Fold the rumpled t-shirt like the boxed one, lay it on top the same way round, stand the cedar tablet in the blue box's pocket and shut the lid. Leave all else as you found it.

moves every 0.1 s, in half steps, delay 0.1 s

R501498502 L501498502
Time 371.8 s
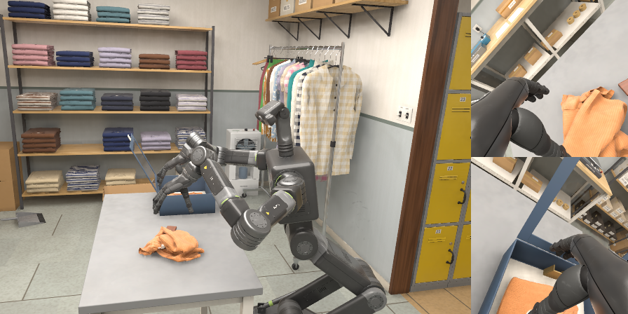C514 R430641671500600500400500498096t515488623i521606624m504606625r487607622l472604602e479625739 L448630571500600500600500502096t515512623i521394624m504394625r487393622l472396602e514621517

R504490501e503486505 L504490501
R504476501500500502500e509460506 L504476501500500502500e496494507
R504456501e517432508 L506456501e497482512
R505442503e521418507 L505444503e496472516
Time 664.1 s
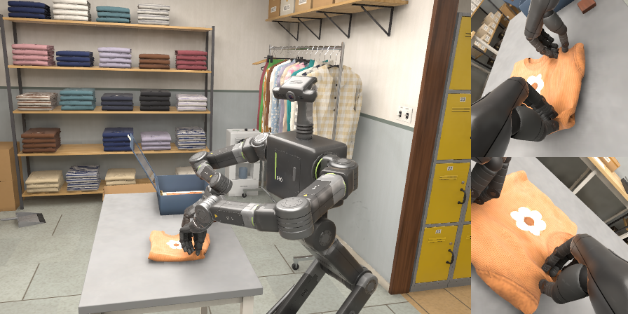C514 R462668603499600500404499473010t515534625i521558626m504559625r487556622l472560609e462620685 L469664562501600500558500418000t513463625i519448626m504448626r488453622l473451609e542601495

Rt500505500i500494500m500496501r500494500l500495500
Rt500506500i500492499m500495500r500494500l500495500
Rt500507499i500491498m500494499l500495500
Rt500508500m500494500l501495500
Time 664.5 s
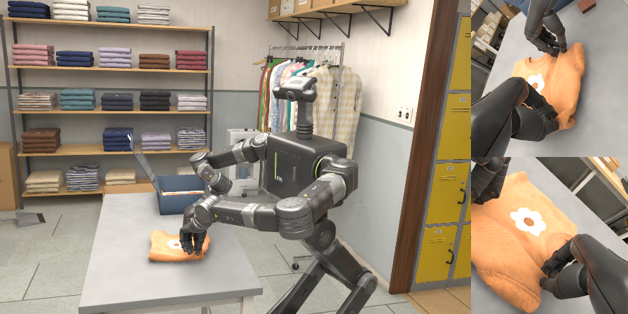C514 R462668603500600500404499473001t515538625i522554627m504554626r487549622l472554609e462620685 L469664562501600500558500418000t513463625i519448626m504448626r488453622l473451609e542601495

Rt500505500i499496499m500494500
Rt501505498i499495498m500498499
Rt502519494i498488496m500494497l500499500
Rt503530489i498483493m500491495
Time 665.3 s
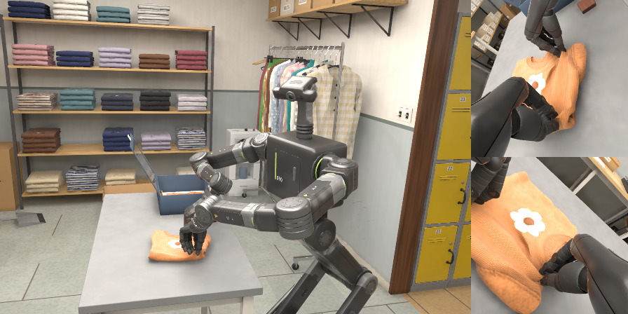C514 R462668603500600500404500473000t514541626i523551626m505551627r487547622l472549609e462620685 L469664562501600500558500418000t513463625i519448626m504448626r488453622l473451609e542601495

Rm500488494
R502502500
hold
R502500500
R502500500
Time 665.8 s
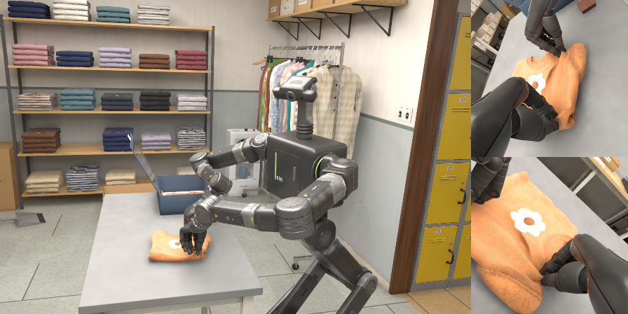C514 R462668603500600500404500473000t513541626i522551626m502551627r487547622l472549609e462620685 L469664562500600500558500418000t513463625i519448626m504448626r488453622l473451609e542601495

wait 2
R500492500502498500500
R500482498502496500500
R499472498500494500500
R497466495500492500500
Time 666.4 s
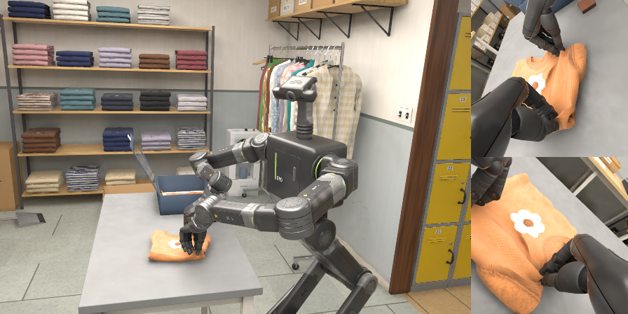C514 R462666603500600500404500472000t513541626i522551626m502551627r487547622l472549609e461620685 L469664562501600500558500418000t513463625i519448626m504448626r488453622l473451609e542601495

R495464495500492500500
R496464493500490500500
R494464492500488500500
R493462488500486500500
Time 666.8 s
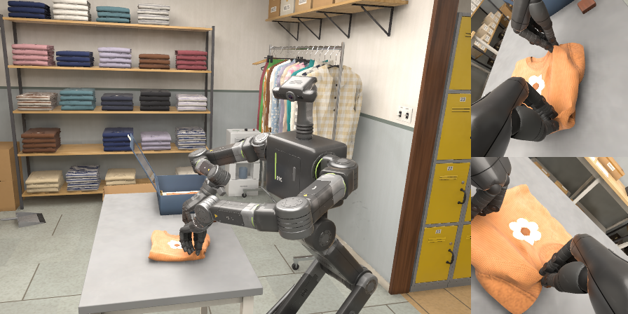C514 R461660602500600500406500466000t513541626i522551626m502551627r487547622l472549609e460617686 L469664562501600500558500418000t513463625i519448626m504448626r488453622l473451609e542601495

R491462485500484500500
R489464485500484500500
R487466485500484500500
R487468485500484500500
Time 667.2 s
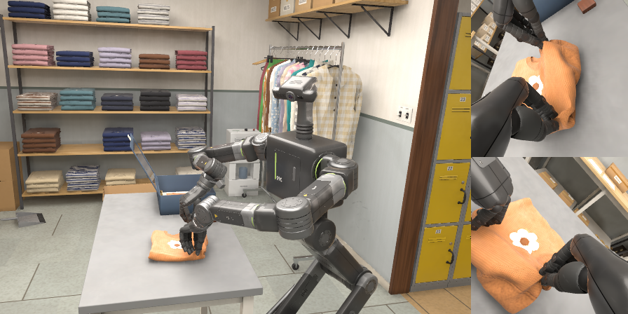C514 R459653599500600500410500456000t513541626i522551626m502551627r487547622l472549609e459613686 L469664562501600500558500418000t513463625i519448626m504448626r488453622l473451609e542601495

R488470483500486500500
R488474483500486500500
R490476483500486500500
R489480485500488500500
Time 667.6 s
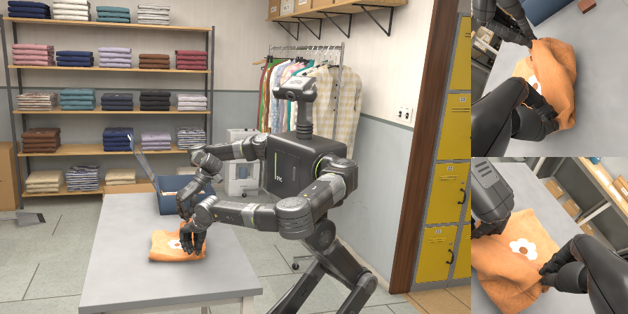C514 R456648596500600501415501448000t513541626i522551626m502551627r487547622l472549609e458610685 L469664562501600500558500418000t513463625i519448626m504448626r488453622l473451609e542601495

R494486490e496488499
hold
hold
hold
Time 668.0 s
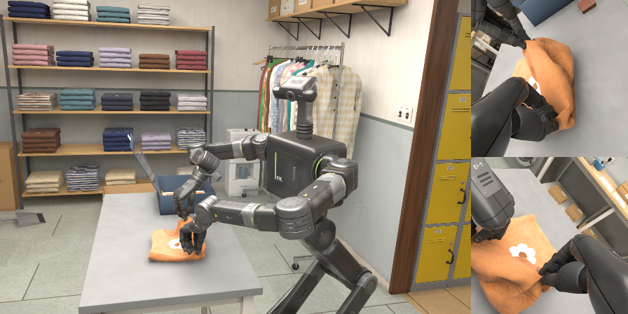C514 R455646595500600501417501444000t513541626i522551626m502551627r487547622l472549609e457608685 L469664562500600500558500418000t513463625i519448626m504448626r488453622l473451609e542601495

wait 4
R498490493500496500500
R493482488500490502500
R488474481498486501500
R486474480498486500500
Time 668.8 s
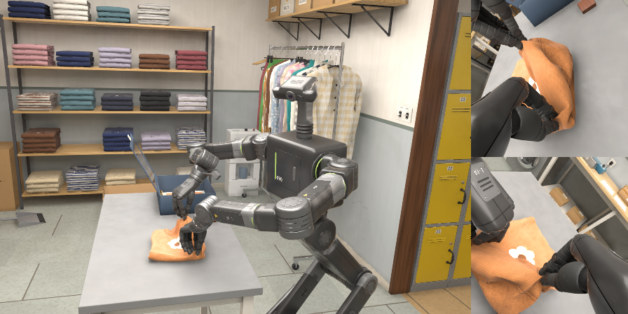C514 R453644593500600501419500441000t513541626i522551626m502551627r487547622l472549609e457608684 L469664562501600500558500418000t513463625i519448626m504448626r488453622l473451609e542601495

R483476477500486500500
R483478475500484500500
R482482473500484502500
R480486472498484501500
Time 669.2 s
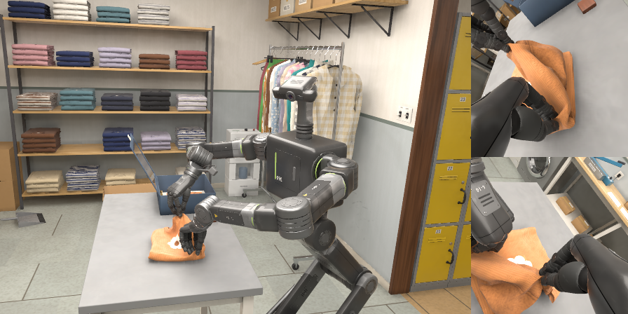C514 R450640589500600500425500433000t513541626i522551626m502551627r487547622l472549609e456606683 L469664562500600500558500418000t513463625i519448626m504448626r488453622l473451609e542601495

R481488470500486500500
R479488470500488500500
R481490470500488500500
R480494472498488501500
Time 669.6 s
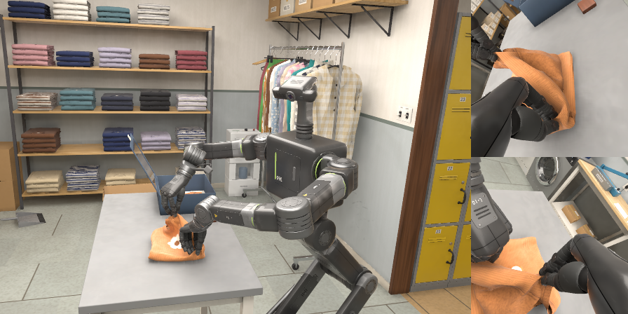C514 R446639583500600500432500427000t513541626i522551626m502551627r487547622l472549609e455605679 L469664562500600500558500418000t513463625i519448626m504448626r488453622l473451609e542601495

R483494475500490502500
R485496478500492500500
R491496485500494500500
hold
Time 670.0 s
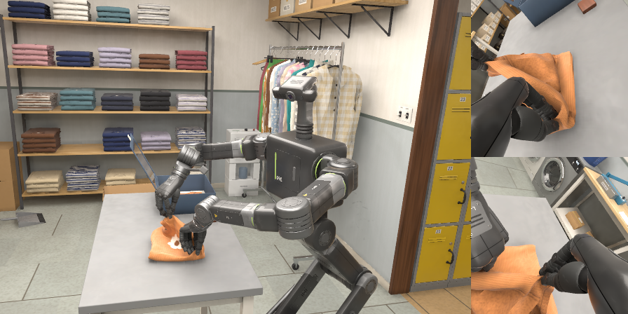C514 R442638578500600500437500423000t513542626i522551626m502551627r487547622l472549609e454605675 L469664562500600500558500418000t513463625i519448626m504448626r488453622l473451609e542601495

hold
hold
hold
hold
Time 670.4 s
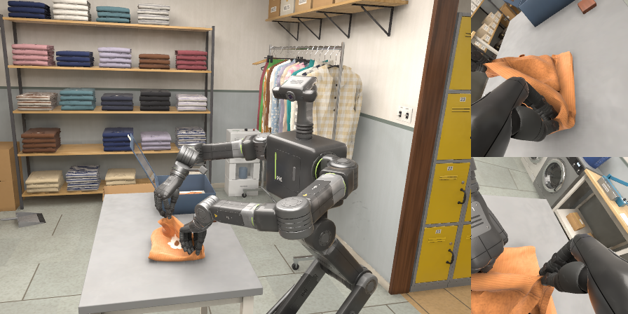C514 R442638578500600500437500422000t513542626i522551626m502551627r487547622l472549609e454605675 L469664562500600500558500418000t513463625i519448626m504448626r488453622l473451609e542601495

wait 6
R496498493
R489502485500502500500
R483506477
R481508475500504500500
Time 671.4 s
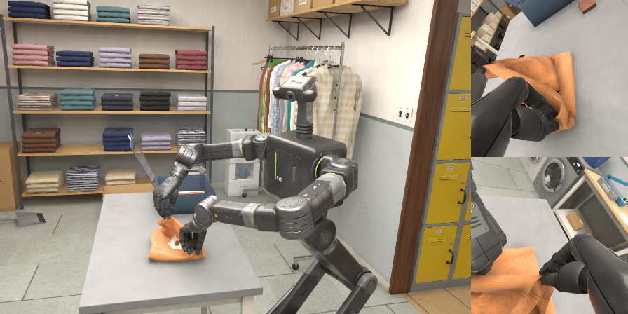C514 R441639577500600500437500422000t513542626i522551626m502551627r487547622l472549609e454606674 L469664562500600500558500418000t513463625i519448626m504448626r488453622l473451609e542601495

R482510473e495498472
R482510473500504500500
R480512472
R482514473500504500500
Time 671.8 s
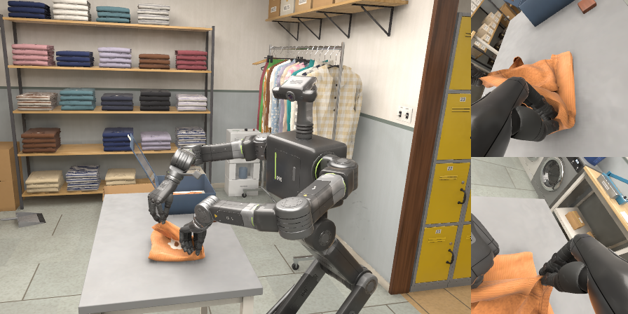C514 R437641572500600500436500424000t513542626i522550626m502551627r487547622l472549609e453606669 L469664562501600500558500418000t514463625i519448626m504448626r488453622l473451609e542601495

R481518475
R483518475
R485520476500502502500
R487520478
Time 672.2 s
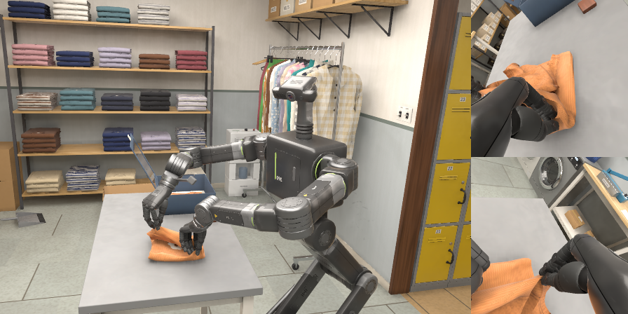C514 R433645567501600500434500425000t513542626i522550626m502551627r487547622l472549609e452608663 L469664562500600500558500418000t514463625i519448626m504448625r488453622l473451609e542601495

R488520483
R491518485
R496510491
hold
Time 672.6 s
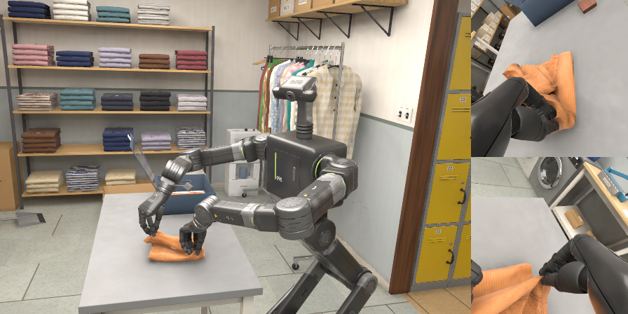C514 R431649563500600500434500425000t513542626i522550626m502551627r487547622l472549609e453610660 L469664562500600500558500418000t514463625i519448626m504448625r488453622l473451609e542601495

R500498500
hold
hold
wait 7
R508496510500504500500
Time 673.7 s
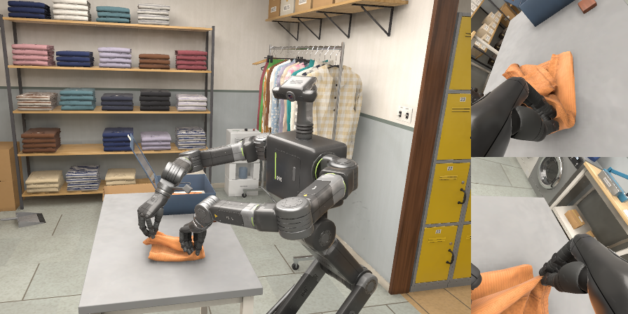C514 R430650562500600500434500425000t513542626i522550626m502551627r487547622l472549609e453610659 L469664562500600500558500418000t514463625i519448626m504448625r488453622l473451609e542601495

R514496520500506500500
R520498528500506500500
R521498530500506500500
R523500532500508500500
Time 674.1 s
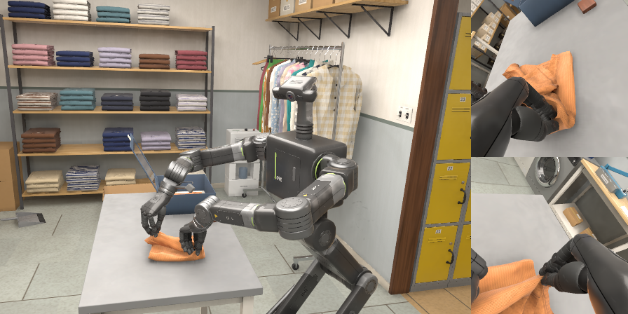C514 R432650566500600500431500427000t513542626i522550626m502551627r487547622l472549609e453611662 L469664562501600500558500418000t514463625i519448626m504448625r488453622l473451609e542601495

R524500535500508500500
R526502535500508500500
R528502536500508500500
R530502536502510499500
